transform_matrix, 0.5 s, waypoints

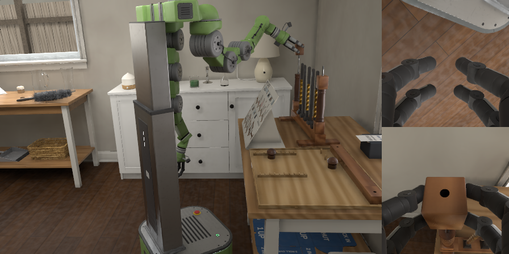R 781 18 1186, 75 -34 -57, -42 -91 -1, 35, tips 18 -25 145, 18 26 146, -18 25 145, -18 -26 145. L 74 287 459, -36 -2 -93, -88 -33 34, 20, tips 18 18 146, 18 -18 146, -18 -18 146, -18 18 146. Base. Camera -607 -1516 1402, 39 87 -31, 90 -43 -5
right matrix: 0.514 -0.420 0.748 0.781 -0.245 -0.907 -0.341 0.018 0.822 -0.008 -0.569 1.186; gripper: 0.035; thumb: 0.018 -0.025 0.145; index: 0.018 0.026 0.146; middle: -0.018 0.025 0.145; ring: -0.018 -0.026 0.145
left matrix: 0.313 -0.880 -0.356 0.074 -0.944 -0.328 -0.019 0.287 -0.101 0.342 -0.934 0.459; gripper: 0.020; thumb: 0.018 0.018 0.146; index: 0.018 -0.018 0.146; middle: -0.018 -0.018 0.146; ring: -0.018 0.018 0.146
base: 0.000 0.000 0.000

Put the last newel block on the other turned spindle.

right matrix: 0.518 -0.416 0.747 0.781 -0.241 -0.909 -0.340 0.017 0.821 -0.004 -0.571 1.122; gripper: 0.020; thumb: 0.018 0.003 0.133; index: 0.017 -0.016 0.125; middle: -0.019 -0.014 0.126; ring: -0.018 0.015 0.126
left matrix: 0.313 -0.880 -0.357 0.075 -0.944 -0.329 -0.018 0.288 -0.101 0.342 -0.934 0.459; middle: -0.018 -0.019 0.147; ring: -0.018 0.019 0.147
